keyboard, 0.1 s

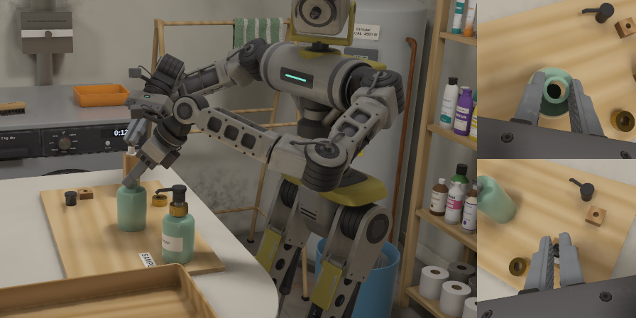R -234 498 1595, -38 70 -60, -85 0 53, 8. L -206 528 1403, -60 79 12, 20 0 98, 26. Base. Camera 653, 1 32 95, 100 -4 0

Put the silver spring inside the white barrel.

R> x3 L> r2 x10
